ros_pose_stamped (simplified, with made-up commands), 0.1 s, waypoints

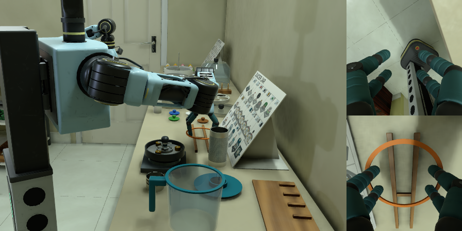R 528 21 58, 0 0 -100, -87 50 0, 73, tips 18 -45 131, 19 44 131, -19 44 131, -19 -44 131. L 289 392 215, 0 0 -100, 47 -88 0, 42, tips 18 29 131, 19 -29 131, -19 -29 131, -19 29 131. Base. Camera -199 -992 521, 48 82 -31, 87 -50 2
right_pose: {position: {x: 0.5279, y: 0.0210, z: 0.0580}, orientation: {x: 0.500, y: -0.866, z: 0.002, w: 0.001}}
right_gripper: {position: 0.0729}
right_thumb: {thumb_x: 0.0183, thumb_y: -0.0450, thumb_z: 0.1314}
right_index: {index_x: 0.0186, index_y: 0.0441, index_z: 0.1315}
right_middle: {middle_x: -0.0186, middle_y: 0.0438, middle_z: 0.1315}
right_ring: {ring_x: -0.0186, ring_y: -0.0444, ring_z: 0.1311}
left_pose: {position: {x: 0.2892, y: 0.3921, z: 0.2150}, orientation: {x: 0.970, y: 0.244, z: 0.001, w: 0.002}}
left_gripper: {position: 0.0419}
left_thumb: {thumb_x: 0.0184, thumb_y: 0.0291, thumb_z: 0.1311}
left_index: {index_x: 0.0186, index_y: -0.0290, index_z: 0.1313}
left_middle: {middle_x: -0.0186, middle_y: -0.0294, middle_z: 0.1309}
left_ring: {ring_x: -0.0186, ring_y: 0.0290, ring_z: 0.1313}
base: {forward: 0.0000, left: 0.0000, turn_left: 0.000}

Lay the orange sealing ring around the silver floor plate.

right_pose: {position: {x: 0.4942, y: 0.0079, z: 0.1122}, orientation: {x: 0.500, y: -0.866, z: 0.002, w: 0.002}}
right_gripper: {position: 0.1117}
right_thumb: {thumb_x: 0.0193, thumb_y: -0.0611, thumb_z: 0.1285}
right_index: {index_x: 0.0186, index_y: 0.0672, index_z: 0.1265}
right_middle: {middle_x: -0.0186, middle_y: 0.0688, middle_z: 0.1255}
right_ring: {ring_x: -0.0186, ring_y: -0.0644, ring_z: 0.1271}
left_pose: {position: {x: 0.2894, y: 0.3920, z: 0.2149}, orientation: {x: 0.970, y: 0.244, z: -0.004, w: 0.007}}
left_gripper: {position: 0.0425}
left_thumb: {thumb_x: 0.0184, thumb_y: 0.0291, thumb_z: 0.1312}
left_index: {index_x: 0.0186, index_y: -0.0292, index_z: 0.1315}
left_middle: {middle_x: -0.0186, middle_y: -0.0300, middle_z: 0.1313}
left_ring: {ring_x: -0.0186, ring_y: 0.0300, ring_z: 0.1315}
base: {forward: 0.0006, left: 0.0000, turn_left: 0.001}
